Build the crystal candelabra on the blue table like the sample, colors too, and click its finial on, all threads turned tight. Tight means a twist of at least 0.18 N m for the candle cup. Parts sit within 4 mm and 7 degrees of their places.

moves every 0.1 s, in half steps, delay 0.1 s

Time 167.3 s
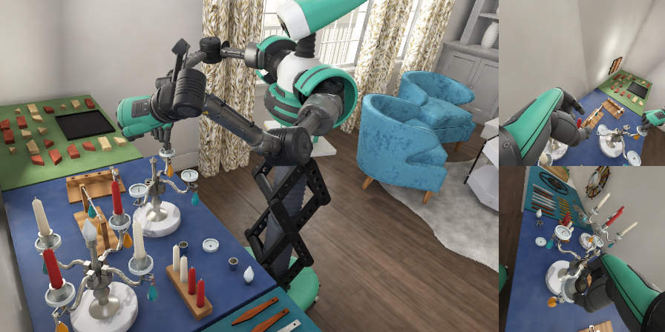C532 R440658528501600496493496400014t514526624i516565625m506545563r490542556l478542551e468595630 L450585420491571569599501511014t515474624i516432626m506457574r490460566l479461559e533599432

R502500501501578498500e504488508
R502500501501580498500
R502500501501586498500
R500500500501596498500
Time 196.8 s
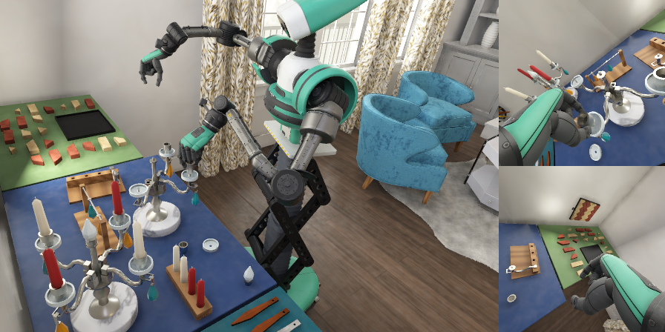C532 R414620585499600495404501529024t515520624i515574625m506544574r490541566l478540559e485581653 L465653492495600500580503559014t515473624i516434626m507455563r490457556l478458551e542641450

hold
L501500498499500502500
L503502497499500504500
L503506497499500504500
L503508499
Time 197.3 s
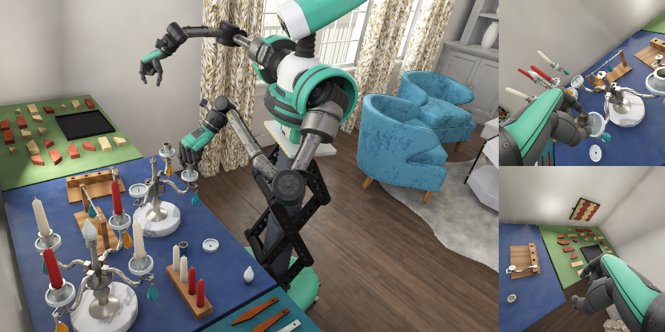C532 R414620585499600495404501529024t515520624i515574625m506544574r490541566l478540559e485581653 L465653492494600500580505559014t515473624i516434626m507455563r490457556l478458551e542641450

L500510500
L500512500t503483495
L498512499
L500510500
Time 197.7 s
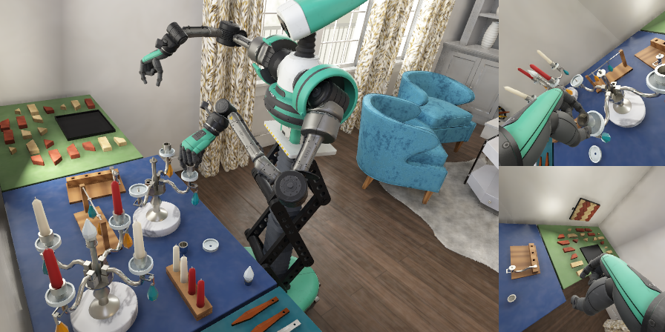C532 R414620585499600495404501529024t515520624i515574625m506544574r490541566l478540559e485581653 L465655491493600500580505559014t515473624i516434626m507455563r490457556l478458551e544642449

L500506500
hold
hold
Lt501491498i501510497
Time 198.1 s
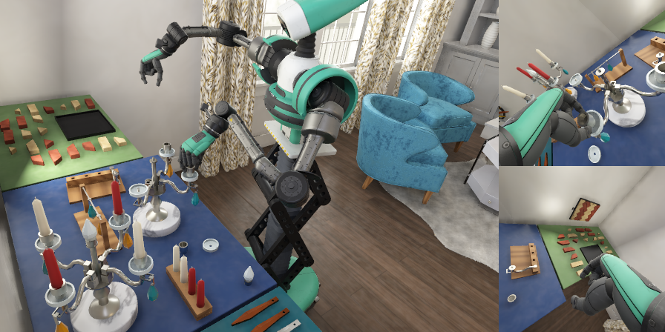C532 R414620585499600495404501529024t515520624i515574625m506544574r490541566l478540559e485581653 L465656491493600500580505559015t516474624i516433626m507455563r490457556l478458551e545642449

Lt500499500i500501500
Lt500501500i500499500
Lt500501500i500498500
Lt500501500i500498500
Lt500502500i500498500
Lt500503500i500497500
L500500500i500497500m500500501r500500501l500500501
Lm500501505r500500503l501502503
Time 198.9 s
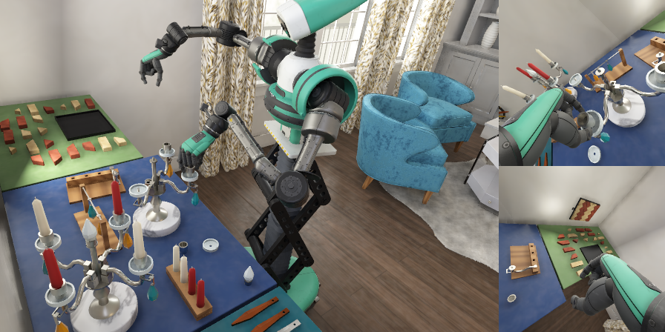C532 R414620585499600495404501529024t515520624i515574625m506544574r490541566l478540559e485581653 L465657491493600500580505559020t516478624i516429626m507455563r490457556l478458551e545642449

Lm500500506r500501504l501502505
Lm500500506r500502506l500501503
Lm499500506r500502505
Lr500499503l500500502
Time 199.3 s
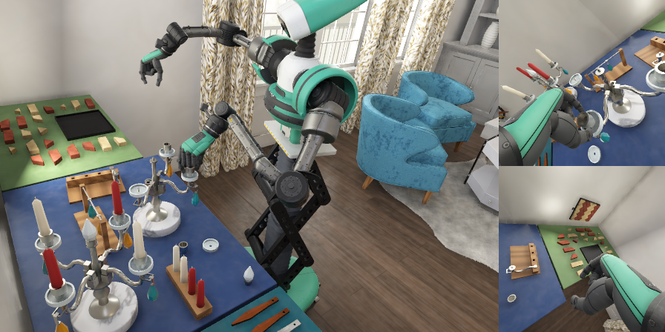C532 R414620585499600495404501529024t515520624i515574625m506544574r490541566l478540559e485581653 L465657491493600500580505559022t515479624i516428626m507456570r490459562l478460555e545642449

Lr500500502
Li499500500m500500501r500500502
Ll500500502e499492491
Lm500500501r500501501e492474476
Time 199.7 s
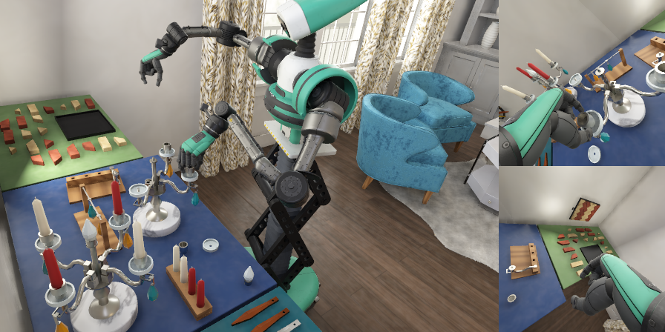C532 R414620585499600495404501529024t515520624i515574625m506544574r490541566l478540559e485581653 L465657491493600500580505559022t515479624i515427626m506456573r490459565l478460557e545642449

Le484452461
L500500500l501500501e480440455
Le479434457
Le480434461
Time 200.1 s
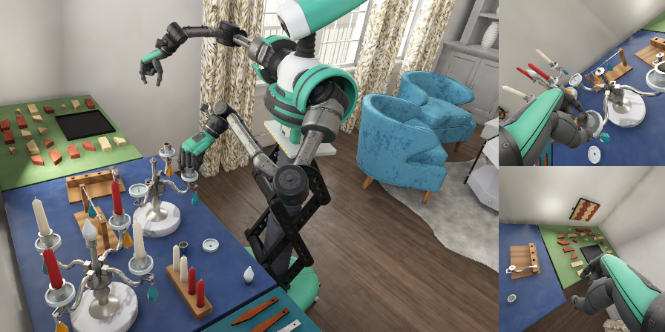C532 R414620585499600495404501529024t515520624i515574625m506544574r490541566l478540559e485581653 L465657491493600500580506559022t515479624i515427626m506457574r490460566l478460559e542634443

Le482434466
Le482436473
Le481434476
Le482434479
